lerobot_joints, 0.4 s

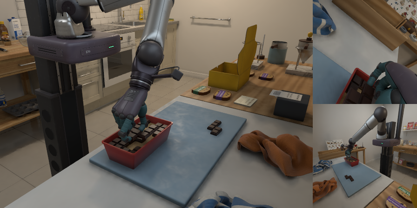R joints -35 75 -58 107 55 23 44, 487 -180 84, 4 1 -100, 6 -100 -1, 27, tips 16 18 107, 16 75 107, 6 45 63, -10 42 56, -22 42 51. Torso joints 845. Base. Camera 869 -644 450, -51 76 -40, 83 56 1
{"j1.pos": -34.8, "j2.pos": 75.3, "j3.pos": -58.2, "j4.pos": 106.9, "j5.pos": 55.5, "j6.pos": 23.0, "j7.pos": 44.4, "grip.pos": 28, "thumb_x.pos": 16.5, "thumb_y.pos": 18.4, "thumb_z.pos": 106.9, "index_x.pos": 16.4, "index_y.pos": 74.9, "index_z.pos": 107.2, "middle_x.pos": 6.4, "middle_y.pos": 45.1, "middle_z.pos": 62.8, "ring_x.pos": -10.4, "ring_y.pos": 41.9, "ring_z.pos": 55.9, "little_x.pos": -21.9, "little_y.pos": 41.6, "little_z.pos": 51.0, "t1.pos": 844.9, "forward.pos": 0.0, "left.pos": 0.0, "turn_left.pos": 0.0}

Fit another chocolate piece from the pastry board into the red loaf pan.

{"j1.pos": -34.8, "j2.pos": 76.1, "j3.pos": -58.5, "j4.pos": 106.6, "j5.pos": 55.4, "j6.pos": 23.9, "j7.pos": 45.6, "grip.pos": 11, "thumb_x.pos": 16.9, "thumb_y.pos": 25.0, "thumb_z.pos": 105.1, "index_x.pos": 17.3, "index_y.pos": 68.6, "index_z.pos": 105.4, "middle_x.pos": 6.4, "middle_y.pos": 45.1, "middle_z.pos": 62.7, "ring_x.pos": -10.6, "ring_y.pos": 42.1, "ring_z.pos": 55.8, "little_x.pos": -21.5, "little_y.pos": 41.6, "little_z.pos": 50.8, "t1.pos": 844.9, "forward.pos": -0.1, "left.pos": 0.0, "turn_left.pos": 0.0}
